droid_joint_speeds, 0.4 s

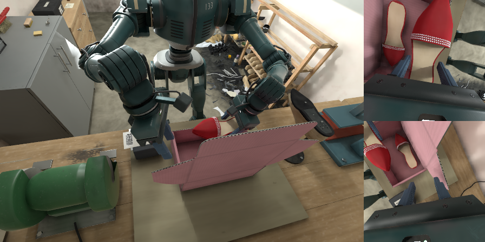R joints 81 27 -46 65 -108 99 -45, 626 -186 300, 24 32 -92, 95 -27 16, 48. L joints 72 19 -61 74 -99 101 -38, 520 63 169, -13 -22 -97, -99 0 13, 69. Torso joints 404. Base. Camera 814 -218 663, -56 18 -81, 22 97 7

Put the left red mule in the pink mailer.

[0.13, 0.03, 0.06, -0.48, 0.00, -0.14, -0.17, 0.56, 0.11, -0.36, -0.07, -0.47, -0.04, -0.06, -0.05, 0.47, 0.000, 0.000, 0.000, 0.000]
